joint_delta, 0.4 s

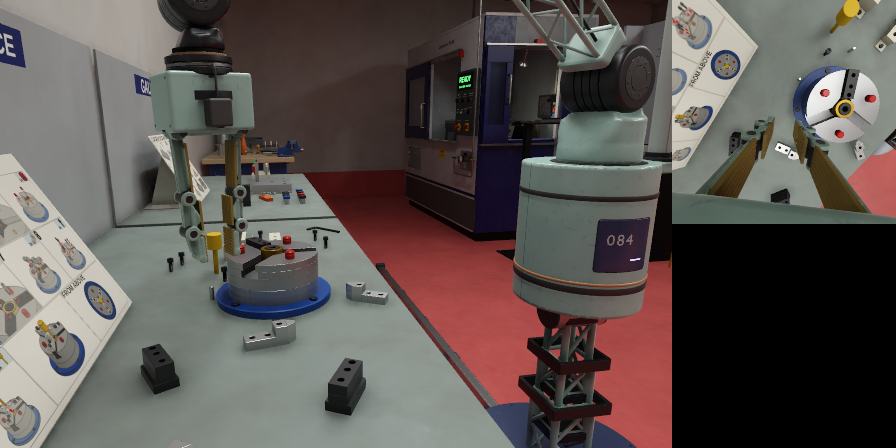R joints 72 49 86 0 45 79, 297 -835 134, -1 2 -100, -49 87 2, 39. Torso joints 219. Camera 977 -755 307, -96 15 -22, 15 99 -1

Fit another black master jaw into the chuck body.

R455568376506548544500
